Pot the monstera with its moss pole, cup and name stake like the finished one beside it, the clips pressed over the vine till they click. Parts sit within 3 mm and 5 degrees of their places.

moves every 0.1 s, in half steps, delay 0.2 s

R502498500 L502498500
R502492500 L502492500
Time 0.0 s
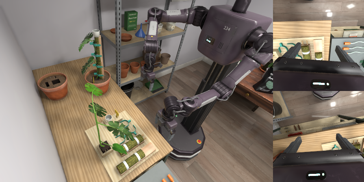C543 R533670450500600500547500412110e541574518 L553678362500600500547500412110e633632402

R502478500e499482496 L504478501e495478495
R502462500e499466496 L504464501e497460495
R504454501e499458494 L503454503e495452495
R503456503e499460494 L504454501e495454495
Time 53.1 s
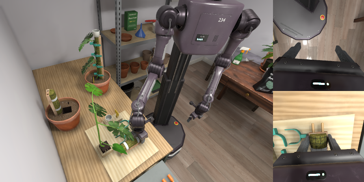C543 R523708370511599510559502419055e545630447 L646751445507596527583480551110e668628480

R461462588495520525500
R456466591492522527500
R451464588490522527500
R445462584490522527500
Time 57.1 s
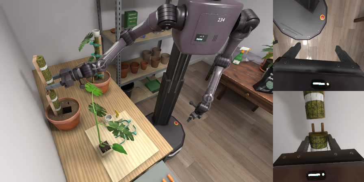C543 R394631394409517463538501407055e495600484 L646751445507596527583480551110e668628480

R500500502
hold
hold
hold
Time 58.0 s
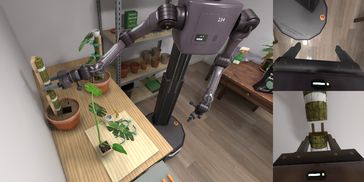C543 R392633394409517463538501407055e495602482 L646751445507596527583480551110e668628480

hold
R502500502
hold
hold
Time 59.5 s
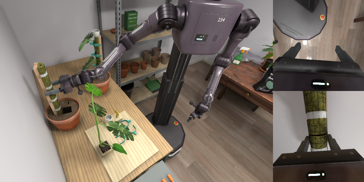C543 R392641394408516463537501407055e496604479 L646751445507596527583480551110e668628480

R502500502500500500518
hold
hold
hold
hold
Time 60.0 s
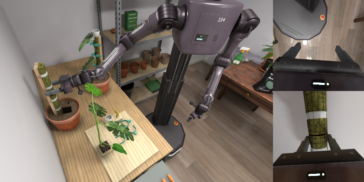C543 R392641394408516463538502407056e496604479 L646751445507596527583480551110e668628480

R502496500
hold
hold
hold
R524494511e504492519
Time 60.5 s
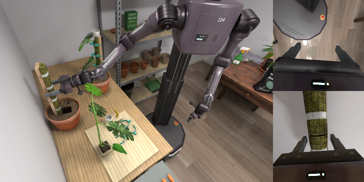C543 R392641393408516463538501407073e496604479 L646751445507596527583480551110e668628480

R548490523
R562486528
R566486528
R566502526502500498500
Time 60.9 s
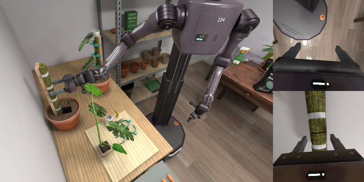C543 R399640396409517463538501407073e498603484 L646751445507596527583480551110e668628480

R567522522505498495500e523494536
R568546519506494491500e520496529
R570566515508494490500e524502522
R571572511508494490500e523506515
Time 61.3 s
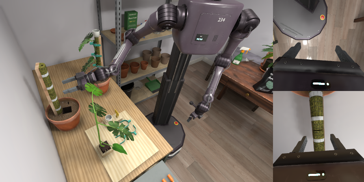C543 R414643402410520462539503408073e504602493 L646751445507596527583480551110e668628480

R572572509509492488500
R572572505509492486500
R574570499507492485500
R576568490508490483500
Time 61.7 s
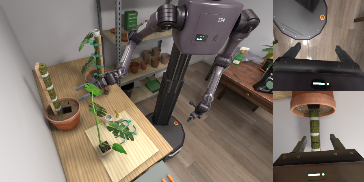C543 R431661404415533459545505411073e510604498 L646751445507596527583480551110e668628480

R578566482510490484500e509510494
R576562469510490484500
R575556457510492482500
R573548446510492482500
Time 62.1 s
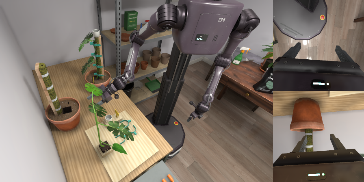C543 R446675401422544456551505414073e513606497 L646751445507596527583480551110e668628480

R571542437510492482500
R566536432510494482500
R563530428510496482500e503532449
R561526425508496481500
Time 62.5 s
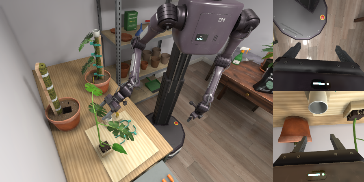C543 R462685388432558456557504418073e515612491 L646751445507596527583480551110e668628480

R558524422508496483500
R555522424508498483500
R550516427507498485500
R539512443504498489500
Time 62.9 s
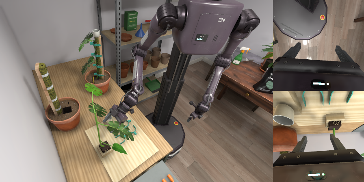C543 R475692371441569458559502420073e517620478 L646751445507596527583480551110e668628480

R529508461504498491500
R516502483
R505498497
hold
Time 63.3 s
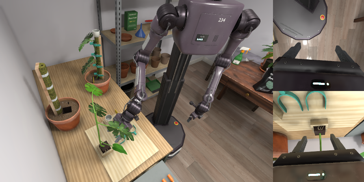C543 R483695359448576461560501420073e521625465 L646751445507596527583480551110e668628480

hold
R486500489504500493460
R470500477509502486460
R463498472512502482460
